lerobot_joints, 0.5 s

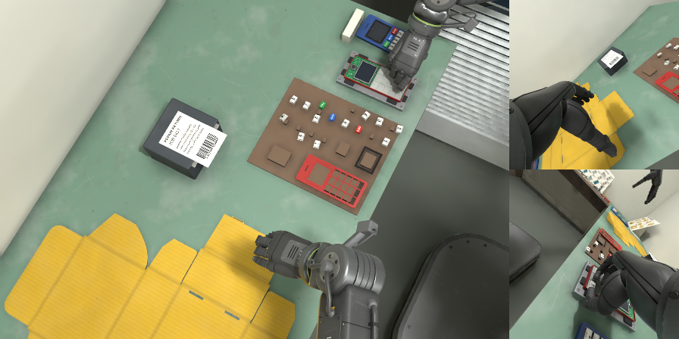R joints 68 67 -88 91 126 -58 -81, 465 -279 824, 0 9 -100, 7 99 9, 8, tips 14 25 90, 14 54 92, 6 36 62, -8 34 54, -18 33 48. L joints 120 54 -114 127 68 -69 78, 484 176 1011, 0 0 -100, -100 0 0, 81, tips 13 10 103, 18 -89 104, 3 -90 105, -11 -90 102, -24 -88 86. Torso joints 680. Camera 378 309 2010, 22 -22 -95, -88 -47 -9
{"right_j1.pos": 68.3, "right_j2.pos": 67.0, "right_j3.pos": -88.4, "right_j4.pos": 90.6, "right_j5.pos": 125.6, "right_j6.pos": -57.6, "right_j7.pos": -81.2, "right_grip.pos": 10, "right_thumb_x.pos": 14.3, "right_thumb_y.pos": 24.7, "right_thumb_z.pos": 90.2, "right_index_x.pos": 14.5, "right_index_y.pos": 54.2, "right_index_z.pos": 92.2, "right_middle_x.pos": 5.7, "right_middle_y.pos": 36.2, "right_middle_z.pos": 61.6, "right_ring_x.pos": -8.1, "right_ring_y.pos": 33.6, "right_ring_z.pos": 54.1, "right_little_x.pos": -18.0, "right_little_y.pos": 33.0, "right_little_z.pos": 48.0, "left_j1.pos": 120.2, "left_j2.pos": 54.5, "left_j3.pos": -114.5, "left_j4.pos": 127.0, "left_j5.pos": 67.6, "left_j6.pos": -69.1, "left_j7.pos": 77.6, "left_grip.pos": 100, "left_thumb_x.pos": 12.7, "left_thumb_y.pos": 10.4, "left_thumb_z.pos": 103.3, "left_index_x.pos": 17.7, "left_index_y.pos": -89.1, "left_index_z.pos": 104.2, "left_middle_x.pos": 3.3, "left_middle_y.pos": -89.6, "left_middle_z.pos": 105.2, "left_ring_x.pos": -10.5, "left_ring_y.pos": -90.1, "left_ring_z.pos": 102.1, "left_little_x.pos": -23.7, "left_little_y.pos": -87.9, "left_little_z.pos": 85.7, "t1.pos": 680.1}

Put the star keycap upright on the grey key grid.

{"right_j1.pos": 70.3, "right_j2.pos": 68.4, "right_j3.pos": -89.0, "right_j4.pos": 96.6, "right_j5.pos": 120.4, "right_j6.pos": -49.8, "right_j7.pos": -66.1, "right_grip.pos": 5, "right_thumb_x.pos": 14.4, "right_thumb_y.pos": 26.6, "right_thumb_z.pos": 90.2, "right_index_x.pos": 14.8, "right_index_y.pos": 50.4, "right_index_z.pos": 91.1, "right_middle_x.pos": 5.7, "right_middle_y.pos": 36.3, "right_middle_z.pos": 61.7, "right_ring_x.pos": -8.1, "right_ring_y.pos": 33.7, "right_ring_z.pos": 54.4, "right_little_x.pos": -18.0, "right_little_y.pos": 33.0, "right_little_z.pos": 49.2, "left_j1.pos": 120.2, "left_j2.pos": 54.5, "left_j3.pos": -114.5, "left_j4.pos": 127.0, "left_j5.pos": 67.6, "left_j6.pos": -69.1, "left_j7.pos": 77.6, "left_grip.pos": 100, "left_thumb_x.pos": 12.7, "left_thumb_y.pos": 10.4, "left_thumb_z.pos": 103.3, "left_index_x.pos": 17.7, "left_index_y.pos": -89.1, "left_index_z.pos": 104.2, "left_middle_x.pos": 3.3, "left_middle_y.pos": -89.6, "left_middle_z.pos": 105.2, "left_ring_x.pos": -10.5, "left_ring_y.pos": -90.1, "left_ring_z.pos": 102.1, "left_little_x.pos": -23.7, "left_little_y.pos": -87.9, "left_little_z.pos": 85.7, "t1.pos": 680.1}
